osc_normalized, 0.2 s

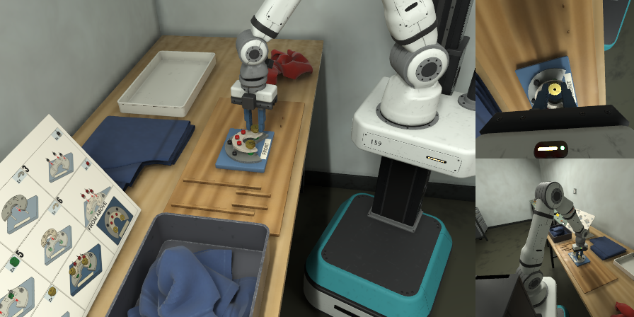R 334 -326 73, 0 0 -100, -18 98 0, 24. Base. Camera 1149 189 721, -64 -46 -62, -54 84 -6

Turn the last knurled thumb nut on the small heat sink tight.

[0.000, 0.000, 0.000, -0.017, 0.002, -0.720, 1.00, 0.000, 0.000, 0.000]
